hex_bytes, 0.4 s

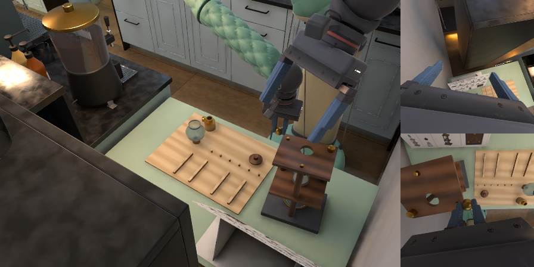R 201 812 789, 0 100 1, -92 0 40, 21. L 120 391 413, -49 81 -33, -49 6 87, 110. Camera 1164, -5 72 69, 100 7 0

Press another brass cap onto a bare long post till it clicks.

AF84AF78A80A8067BEFFF7F77EE801800800800000
